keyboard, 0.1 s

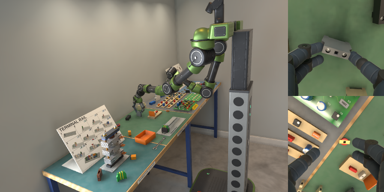R 195 620 1907, 0 100 -1, 15 -1 -99, 52, tips 0 -35 146, 12 34 147, -12 34 147. L -120 729 1824, 0 100 0, -88 0 48, 39, tips 0 28 146, 12 -28 147, -12 -27 147. Base. Camera 779, -3 31 95, 99 10 0

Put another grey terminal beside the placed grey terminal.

L> a1 x15 thumb 0 -8 -3 index 0 5 -2 middle 0 5 -2
